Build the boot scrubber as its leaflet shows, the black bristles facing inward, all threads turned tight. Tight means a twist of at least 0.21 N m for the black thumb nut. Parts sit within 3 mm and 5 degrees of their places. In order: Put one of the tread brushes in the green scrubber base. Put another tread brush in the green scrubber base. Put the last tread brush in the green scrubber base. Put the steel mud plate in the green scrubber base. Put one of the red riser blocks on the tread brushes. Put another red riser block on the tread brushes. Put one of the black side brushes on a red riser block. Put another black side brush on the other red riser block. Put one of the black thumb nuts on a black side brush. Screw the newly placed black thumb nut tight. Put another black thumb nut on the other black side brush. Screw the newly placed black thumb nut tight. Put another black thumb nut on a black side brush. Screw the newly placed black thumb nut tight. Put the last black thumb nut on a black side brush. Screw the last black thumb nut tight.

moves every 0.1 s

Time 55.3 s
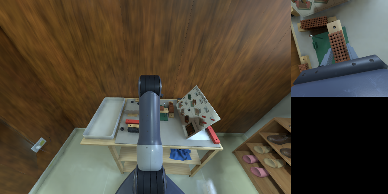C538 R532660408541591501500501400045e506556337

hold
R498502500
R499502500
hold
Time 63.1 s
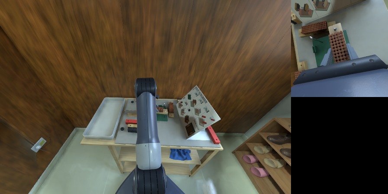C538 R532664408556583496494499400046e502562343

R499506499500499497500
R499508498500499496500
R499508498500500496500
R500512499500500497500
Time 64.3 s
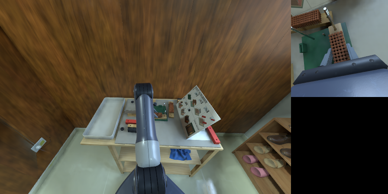C538 R532683407561579496494499400046e499574351

hold
hold
R500499499500500500500
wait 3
R500499499500500500513
hold
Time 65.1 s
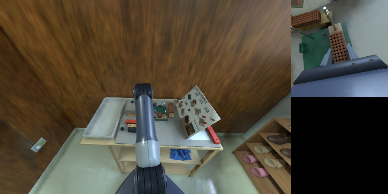C538 R531683407562578496494499400047e499574352

hold
hold
hold
hold
R501483499502501501500
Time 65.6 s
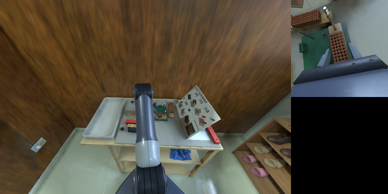C538 R531683407562578496495499400059e499574352

R500468500504503502500
R498468504513510504500
R495476510521516507512
R494482514524520509500
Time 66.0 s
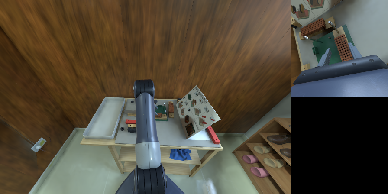C538 R530671410557582503481517403062e501565345

R492486517525522510500
R491488520524523511500
R491490521523522512500
R490492522522523513500
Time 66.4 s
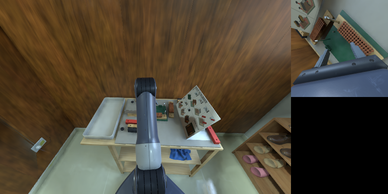C538 R527666419547587516446543427071e502562342

R489493523520523513500
R489494524519524514500
R489496523519524515500
R489497523518524515500
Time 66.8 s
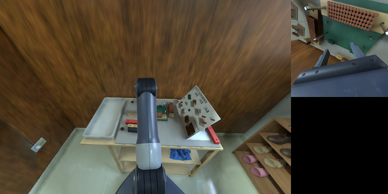C538 R522664429537589527417545466071e503562343

R489497524517525516500
R489497524515525517500
R489498524514525518500
R489499524513526518500
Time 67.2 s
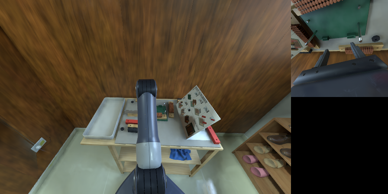C538 R517663440527589536404525510071e503566346

R489501524512526518500
R488501525511526519500
R489502524510526519500
R489503524509527520500
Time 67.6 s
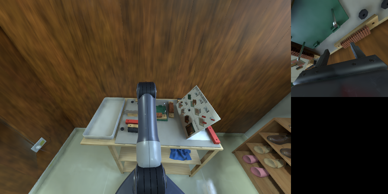C538 R512664451518589541414494551071e503573351

R489504522508526519500
R489505522507527520500
R489507522506527520500
R490510521504526520500
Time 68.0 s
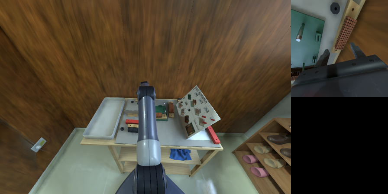C538 R508667460511589545442469576071e503582356

R490512519503526520500
R492515516502526519500
R494518512501524517500
R496519507501518512500
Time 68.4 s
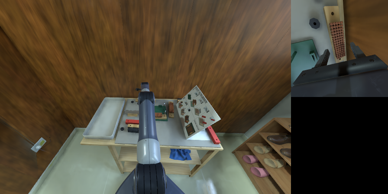C538 R504674469503589545492456589071e504595361

R498517503501510507500
R499510500
R500503499500501501500
hold
